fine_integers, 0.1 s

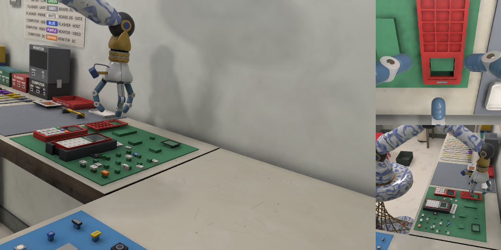R 627 -54 904, -1 -1 -100, 57 82 -1, 64, tips 0 -41 142, 35 20 142, -35 20 142. Base. Camera -83 -678 1122, 86 45 -24, 49 -86 13
62687,-5439,90362,-9443,-29878,198,6431,0,-4060,14180,3467,1984,14150,-3455,1998,14169,0,0,0

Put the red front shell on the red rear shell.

63272,-5092,90153,-9456,-29936,124,6407,0,-3998,14122,3523,2024,14157,-3502,2007,14172,2,13,2
